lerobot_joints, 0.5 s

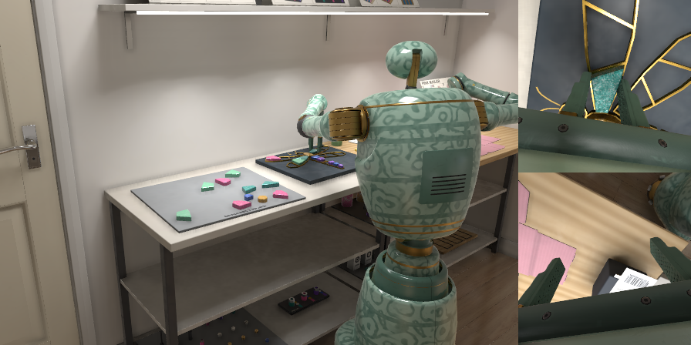R joints 73 84 -43 123 -133 133 109, 399 -401 152, 0 0 -100, -87 49 0, 110. L joints 87 6 -56 47 99 -125 19, 665 114 42, 0 0 -100, -84 -54 0, 34. Torso joints 213. Base. Camera -1272 909 638, 91 -25 -32, -26 -97 0
{"right_j1.pos": 73.1, "right_j2.pos": 84.1, "right_j3.pos": -43.1, "right_j4.pos": 122.7, "right_j5.pos": -132.6, "right_j6.pos": 132.8, "right_j7.pos": 108.8, "right_grip.pos": 100, "left_j1.pos": 87.0, "left_j2.pos": 6.0, "left_j3.pos": -55.7, "left_j4.pos": 47.2, "left_j5.pos": 99.0, "left_j6.pos": -124.7, "left_j7.pos": 19.2, "left_grip.pos": 31, "t1.pos": 213.3, "forward.pos": 0.0, "left.pos": 0.0, "turn_left.pos": 0.0}

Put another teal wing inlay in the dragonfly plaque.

{"right_j1.pos": 73.2, "right_j2.pos": 84.1, "right_j3.pos": -43.1, "right_j4.pos": 122.7, "right_j5.pos": -132.6, "right_j6.pos": 132.8, "right_j7.pos": 108.8, "right_grip.pos": 100, "left_j1.pos": 86.9, "left_j2.pos": 6.0, "left_j3.pos": -55.8, "left_j4.pos": 47.4, "left_j5.pos": 99.0, "left_j6.pos": -124.7, "left_j7.pos": 19.6, "left_grip.pos": 45, "t1.pos": 213.2, "forward.pos": 0.0, "left.pos": 0.1, "turn_left.pos": 0.0}
